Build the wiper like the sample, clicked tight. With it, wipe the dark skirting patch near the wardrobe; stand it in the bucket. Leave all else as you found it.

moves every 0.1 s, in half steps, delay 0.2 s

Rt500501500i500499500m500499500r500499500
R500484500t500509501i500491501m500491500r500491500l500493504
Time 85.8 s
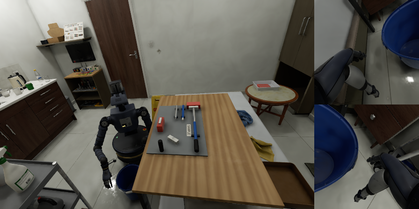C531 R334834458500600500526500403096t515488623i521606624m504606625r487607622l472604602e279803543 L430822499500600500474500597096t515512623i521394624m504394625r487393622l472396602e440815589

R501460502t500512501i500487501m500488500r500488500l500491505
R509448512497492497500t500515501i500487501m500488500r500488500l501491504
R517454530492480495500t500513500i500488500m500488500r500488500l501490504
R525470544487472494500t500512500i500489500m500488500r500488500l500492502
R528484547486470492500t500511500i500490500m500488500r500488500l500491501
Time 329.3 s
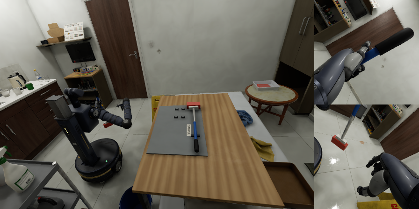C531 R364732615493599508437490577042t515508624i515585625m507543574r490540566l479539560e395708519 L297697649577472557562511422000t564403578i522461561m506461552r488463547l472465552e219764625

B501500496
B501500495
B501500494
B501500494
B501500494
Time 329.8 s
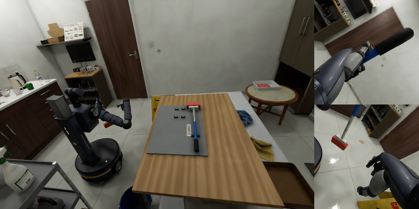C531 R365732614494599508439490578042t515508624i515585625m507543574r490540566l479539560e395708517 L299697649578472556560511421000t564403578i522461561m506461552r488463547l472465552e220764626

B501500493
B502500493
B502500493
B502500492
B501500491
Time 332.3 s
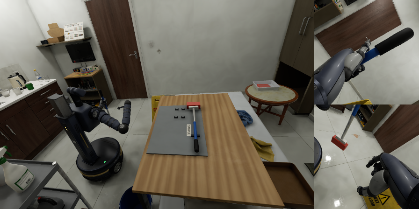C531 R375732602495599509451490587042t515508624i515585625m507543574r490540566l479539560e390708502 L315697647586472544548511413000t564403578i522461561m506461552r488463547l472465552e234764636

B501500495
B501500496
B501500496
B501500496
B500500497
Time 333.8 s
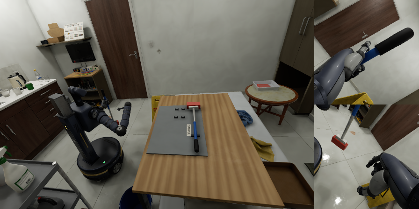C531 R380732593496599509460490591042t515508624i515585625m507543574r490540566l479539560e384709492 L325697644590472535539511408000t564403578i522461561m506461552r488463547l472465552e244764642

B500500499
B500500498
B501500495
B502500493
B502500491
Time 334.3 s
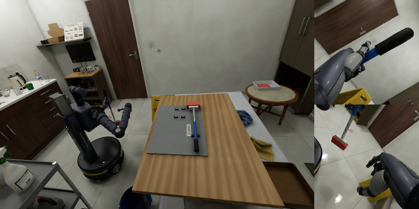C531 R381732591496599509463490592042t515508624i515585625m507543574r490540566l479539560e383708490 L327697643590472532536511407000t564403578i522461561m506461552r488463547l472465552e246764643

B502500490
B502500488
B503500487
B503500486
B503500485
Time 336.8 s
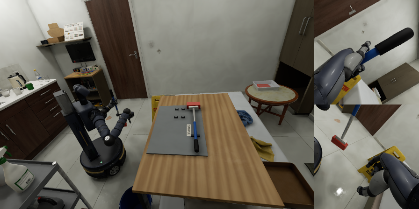C531 R390732567499599510487490599042t515508624i515585625m507543574r490540566l479539560e367708469 L351697631596472508511511401000t564403578i522461561m506461552r488463547l472465552e273764652

hold
B500500500
B500500499
hold
B501500498
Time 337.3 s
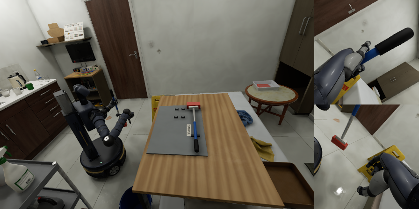C531 R390732566499599510488490599042t515508624i515585625m507543574r490540566l479539560e366708468 L352697630596472507511511401000t564403578i522461561m506461552r488463547l472465552e273764652

B501500497
B501500496
B501500496
B501500496
B501500495
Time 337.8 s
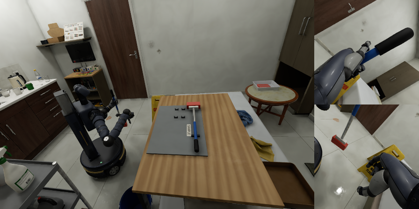C531 R391732565499599510489490599042t515508624i515585625m507543574r490540566l479539560e365708467 L353697630596472506510511401000t564403578i522461561m506461552r488463547l472465552e274764652

B501500494
B501500494
B501500494
B502500493
B502500493
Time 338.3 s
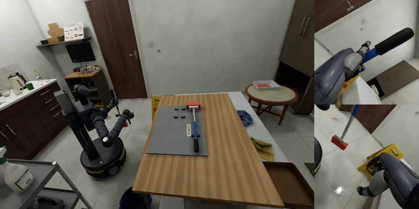C531 R391732563499599510491490599042t515508624i515585625m507543574r490540566l479539560e364708466 L355697628596472504508511401000t564403578i522461561m506461552r488463547l472465552e276764652

B502500492
B501500492
B501500492
B502500492
B502500491
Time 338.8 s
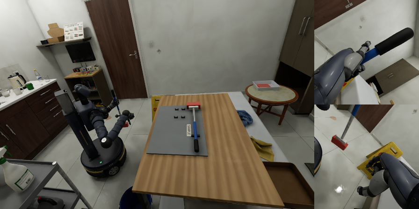C531 R392732560499599510494490599042t515508624i515585625m507543574r490540566l479539560e361708464 L357697627596472502505511401000t564403578i522461561m506461552r488463547l472465552e280764653

B502500491
B502500491
B502500491
B502500491
B502500491
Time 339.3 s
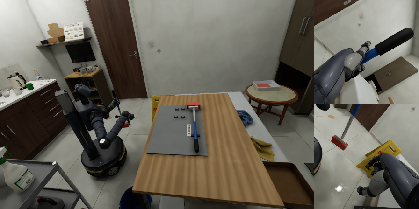C531 R392732557500599510497490599042t515508624i515585625m507543574r490540566l479539560e359708462 L360697624596472498501511401000t564403578i522461561m506461552r488463547l472465552e283764653

B502500491
B502500491
B502500491
B502500491
B502500491
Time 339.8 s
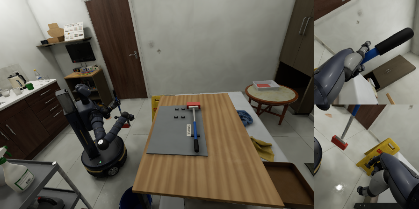C531 R392732553500599510501490599042t515508624i515585625m507543574r490540566l479539560e356708460 L363697622596472495498511401000t564403578i522461561m506461552r488463547l472465552e287764653

B502500492
B501500492
B501500493
B502500493
B502500493
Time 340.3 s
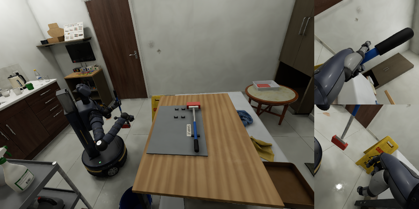C531 R393732550500599510504490599042t515508624i515585625m507543574r490540566l479539560e353708458 L365697620596472492495511401000t564403578i522461561m506461552r488463547l472465552e290764653

B501500493
B501500494
B501500494
B501500495
B501500495
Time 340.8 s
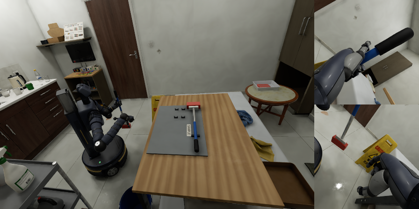C531 R393732548501599510506490599042t515508624i515585625m507543574r490540566l479539560e351708456 L367697618595472490493511401000t564403578i522461561m506461552r488463547l472465552e293764653

B501500496
B501500497
B501500497
hold
B500500498
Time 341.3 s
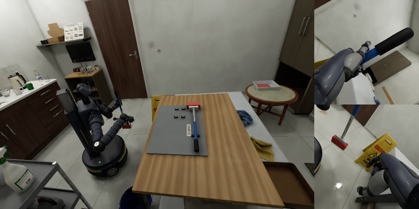C531 R393732546501599510508490599042t515508624i515585625m507543574r490540566l479539560e350708455 L368697617595472489491511401000t564403578i522461561m506461552r488463547l472465552e294764653

hold
B500500499
B502500491
B505500477
R499500498 B508500465
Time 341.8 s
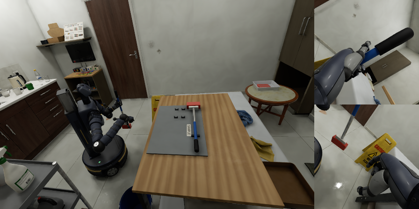C531 R393732545501599510509490599042t515508624i515585625m507543574r490540566l479539560e349708455 L368697616595472487490511401000t564403578i522461561m506461552r488463547l472465552e296764653

B507500467
B504500480
R499498503
B500500499
B501500498
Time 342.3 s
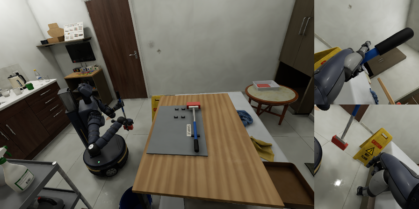C531 R392732536502599510517490598042t515508624i515585625m507543574r490540566l479539560e341708450 L375697609594472479481511402000t564403578i522461561m506461552r488463547l472465552e305764653

B501500495
B502500493
B502500491
B502500490
B502500488
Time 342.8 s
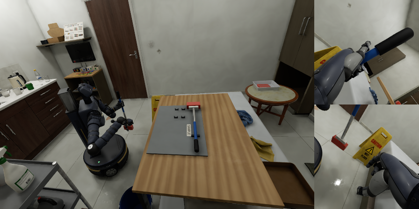C531 R392732535502599510519490598042t515508624i515585625m507543574r490540566l479539560e339708449 L376697608593472477480511403000t564403578i522461561m506461552r488463547l472465552e307764652

B503500487
B503500486
B503500485
B503500484
B504500483
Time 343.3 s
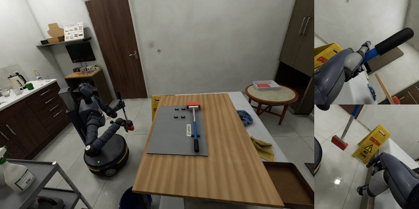C531 R392732530502599510524490597042t515508624i515585625m507543574r490540566l479539560e334708447 L379697604592472473475511404000t564403578i522461561m506461552r488463547l472465552e312764651

B504500483
B504500482
B504500482
B504500482
B504500482
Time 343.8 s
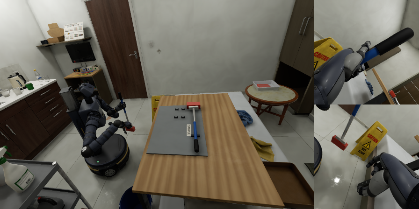C531 R390732523503599510530490595042t515508624i515585625m507543574r490540566l479539560e328708444 L383697598590472467469511406000t564403578i522461561m506461552r488463547l472465552e320764650

B504500483
B503500483
B503500484
B503500484
B503500486
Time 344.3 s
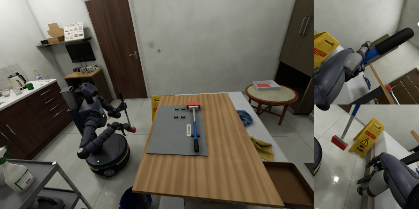C531 R389732517504599510536490593042t515508624i515585625m507543574r490540566l479539560e321708442 L386697592588472461463511408000t564403578i522461561m506461552r488463547l472465552e326764648

B503500487
B503500488
B503500489
B502500490
B501500492
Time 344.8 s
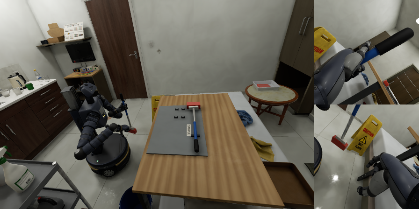C531 R388732512504599509541490591042t515508624i515585625m507543574r490540566l479539560e317708441 L388697587586472457458511410000t564403578i522461561m506461552r488463547l472465552e331764646

B501500494
B501500496
B501500497
hold
hold
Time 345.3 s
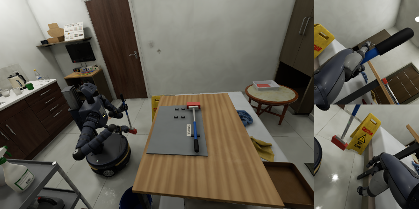C531 R387732510504599509543490590042t515508624i515585625m507543574r490540566l479539560e314708441 L389697585585472455456511411000t564403578i522461561m506461552r488463547l472465552e333764645

B500500500
B500500499
B501500498
B501500497
B501500496
B500500496
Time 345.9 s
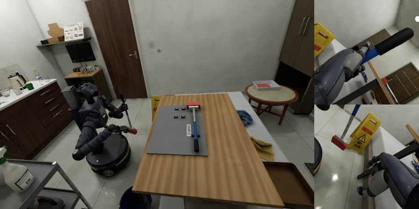C531 R387732510504599509543490590042t515508624i515585625m507543574r490540566l479539560e314708440 L389697585585472455456511411000t564403578i522461561m506461552r488463547l472465552e334764645

B501500496
B501500495
B501500494
B501500494
B502500494
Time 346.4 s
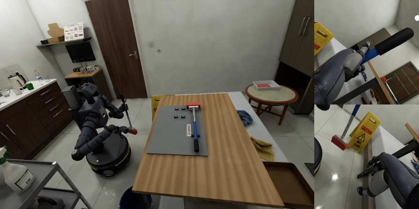C531 R386732508504599509545490589042t515508624i515585625m507543574r490540566l479539560e312708440 L390697583584472453454511412000t564403578i522461561m506461552r488463547l472465552e336764644

B502500493
B501500492
B501500492
B502500492
R500500500 B502500492
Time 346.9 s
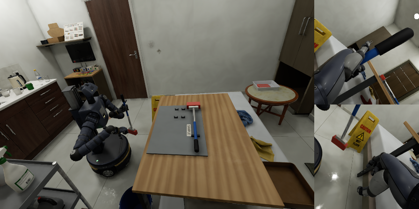C531 R385732505505599509547490588042t515508624i515585625m507543574r490540566l479539560e309708440 L391697580583472451452511413000t564403578i522461561m506461552r488463547l472465552e338764643

B502500492
B502500492
B502500491
B502500491
B502500491
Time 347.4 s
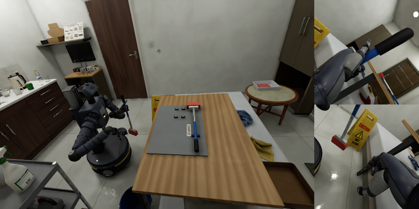C531 R384732503505599509550490586042t515508624i515585625m507543574r490540566l479539560e306708439 L392697577581472448449511414000t564403578i522461561m506461552r488463547l472465552e342764642

B502500491
B502500491
B502500491
B502500491
B502500491
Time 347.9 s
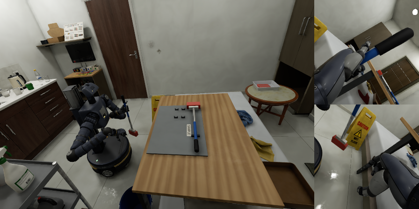C531 R382732500505599509553490584042t515508624i515585625m507543574r490540566l479539560e302708439 L393697574579472446446511416000t564403578i522461561m506461552r488463547l472465552e345764640

B501500491
B501500491
B502500492
B502500492
B502500492
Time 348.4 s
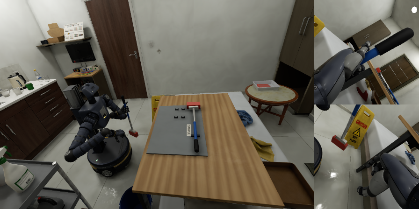C531 R381732497506599509555490583042t515508624i515585625m507543574r490540566l479539560e299708439 L394697571577472443444511418000t564403578i522461561m506461552r488463547l472465552e348764638

B502500493
B501500493
B501500494
B501500494
B501500494
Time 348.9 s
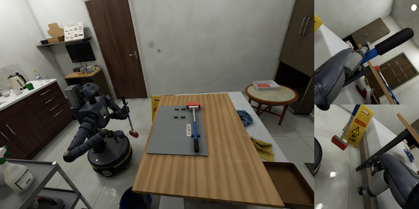C531 R379732494506599508558490581042t515508624i515585625m507543574r490540566l479539560e296708438 L394697568576472441441511420000t564403578i522461561m506461552r488463547l472465552e350764637

B501500495
B501500496
B501500496
B501500496
B501500497
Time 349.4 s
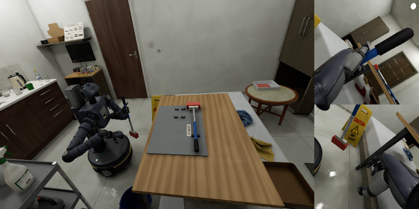C531 R379732493506599508559490580042t515508624i515585625m507543574r490540566l479539560e294708438 L395697566575472440440511421000t564403578i522461561m506461552r488463547l472465552e352764636

B501500498
hold
B500500499
B500500498
B502500489
